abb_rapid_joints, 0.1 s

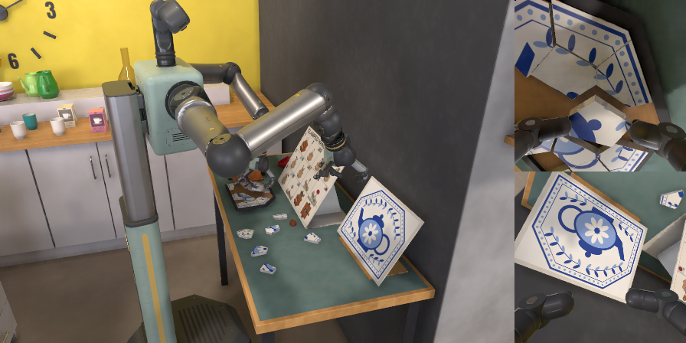R joints 115 97 -98 117 -78 3 -9, 466 -482 342, 45 14 -88, -47 88 -10, 41, tips 0 -30 130, 23 100 132, 0 28 131, -23 102 129. L joints 85 26 -120 105 -57 -7 -49, 413 106 44, -9 -6 -99, 81 -58 -4, 46, tips 0 33 130, 23 -100 131, 0 -31 131, -23 -101 131. Torso joints 831. Base. Camera -192 -1390 903, 33 83 -44, 92 -38 -3
T_ROB_R: MoveAbsJ [114.9,97.4,-97.8,117.0,-78.4,3.3,-8.6], vmax, fine, tool0;
T_ROB_R: g_MoveTo 40.9;
T_ROB_R: Set_thumb [0.0,-30.4,129.6];
T_ROB_R: Set_index [23.0,100.0,131.5];
T_ROB_R: Set_middle [0.0,28.2,130.8];
T_ROB_R: Set_ring [-23.0,102.5,128.9];
T_ROB_L: MoveAbsJ [84.6,25.9,-120.3,104.7,-56.9,-7.1,-49.2], vmax, fine, tool0;
T_ROB_L: g_MoveTo 46.3;
T_ROB_L: Set_thumb [0.0,33.1,129.7];
T_ROB_L: Set_index [23.0,-100.1,131.2];
T_ROB_L: Set_middle [0.0,-30.9,130.9];
T_ROB_L: Set_ring [-23.0,-101.1,130.6];
Set_torso [830.6];
Set_base [0.0,0.0,0.0];

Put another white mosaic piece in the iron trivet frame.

T_ROB_R: g_MoveTo 40.8;
T_ROB_R: Set_thumb [0.0,-30.2,129.7];
T_ROB_R: Set_index [23.0,103.5,128.0];
T_ROB_R: Set_middle [0.0,28.3,130.8];
T_ROB_R: Set_ring [-23.0,102.5,128.8];
T_ROB_L: g_MoveTo 31.6;
T_ROB_L: Set_thumb [0.0,16.5,122.1];
T_ROB_L: Set_index [23.0,-103.8,128.2];
T_ROB_L: Set_middle [0.0,-4.5,117.4];
T_ROB_L: Set_ring [-23.0,-103.9,128.0];
